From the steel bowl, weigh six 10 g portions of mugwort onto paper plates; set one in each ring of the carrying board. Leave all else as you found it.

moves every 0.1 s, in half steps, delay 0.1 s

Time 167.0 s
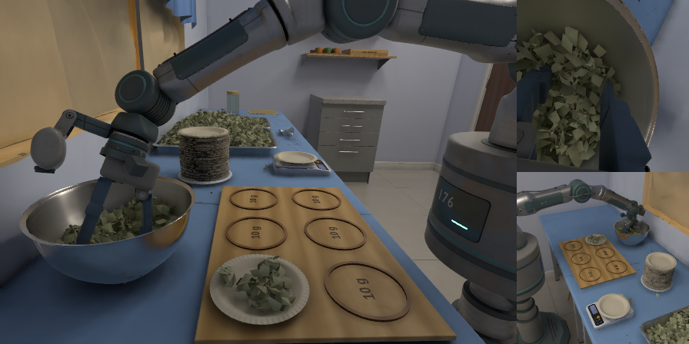C520 R434566349473583452415456472075e539470387

R515532506500500500460
R516520509500502500475
R516518509500502500476
R516522509
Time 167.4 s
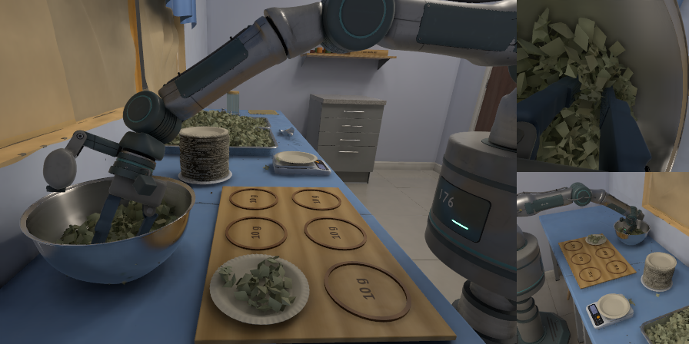C520 R437572350473583451415456472028e538474388

R517524507
R512518504
R506506501
hold
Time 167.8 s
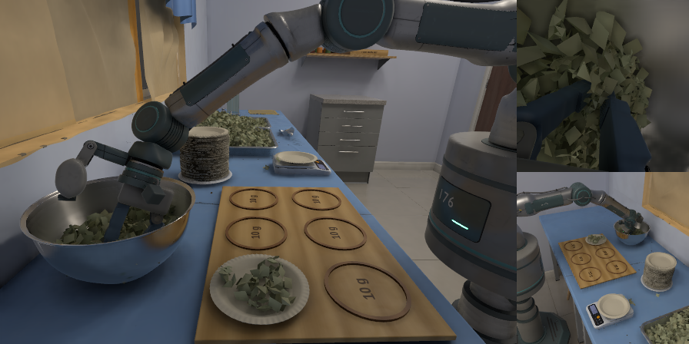C520 R439576351473583451414456473011e538474388

R504494500
R504470500
R503442499
R503420499
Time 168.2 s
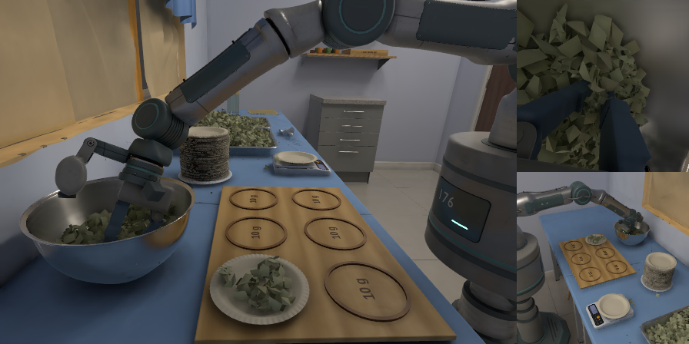C520 R439573351473583451414456473011e538472389

R502422501502500501500
R498440508511508506500
R495460513520518509500
R495468515525524513500
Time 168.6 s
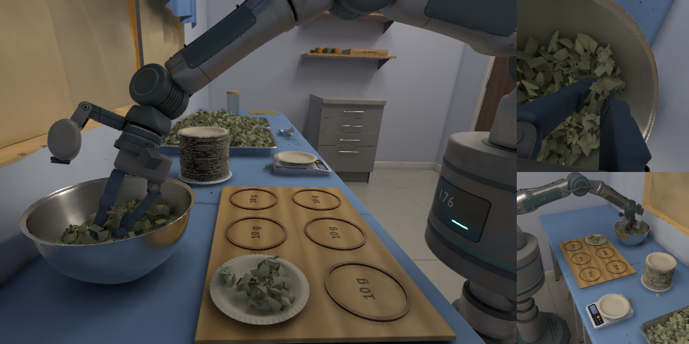C520 R438561352470584456415455474011e540460388

R493468519526524516500
R492468519522522520500
R493468519520520522500
R492468518516518522500
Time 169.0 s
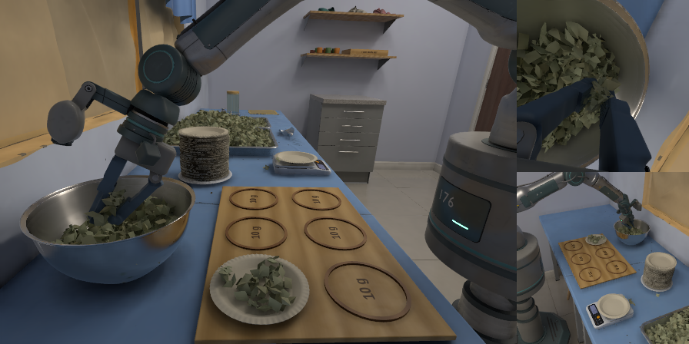C520 R436555356454585475416449480011e545448383

R492468519512516524500
R491466518507514527500
R494468517506514528500
R493464515502512527500
